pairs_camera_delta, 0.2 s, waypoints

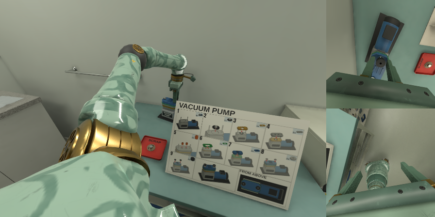R 399 327 105, 0 84 55, 39 50 -77, 110. L 77 -58 740, 0 83 55, -38 51 -77, 32. Base. Head 67 33. Camera 1354, 0 -84 -55

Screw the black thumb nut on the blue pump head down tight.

R: position x=+0 y=+0 z=+0 rotation rx=+0.1 ry=+0.0 rz=-0.1 | L: rotation rx=+0.0 ry=+11.5 rz=+7.6 grip=-13 | base forward=+0 left=+0 turn_left=+0.0 | head pan=-0.4 tilt=+0.0
